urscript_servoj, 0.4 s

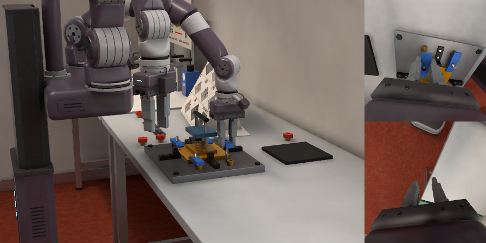R joints 80 6 19 124 0 31 -20, 109 -475 251, 0 -1 -100, 87 49 0, 34. L joints -46 57 17 64 0 42 135, 412 -173 93, 0 0 -100, -100 2 0, 24. Torso joints 826. Base. Camera -238 -1699 592, 31 92 -26, 95 -32 -1
servoj([1.4049, 0.1027, 0.3264, 2.1560, 0.0008, 0.5490, -0.3511]) # right
rq_move(162) # right
servoj([-0.7984, 0.9985, 0.2980, 1.1095, 0.0016, 0.7336, 2.3512]) # left
rq_move(191) # left
set_torso([0.826])
set_base([0.000, 0.000, 0.0000])

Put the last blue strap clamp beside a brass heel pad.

servoj([-0.7984, 1.0154, 0.2918, 1.0939, 0.0010, 0.7394, 2.3519]) # left
rq_move(255) # left
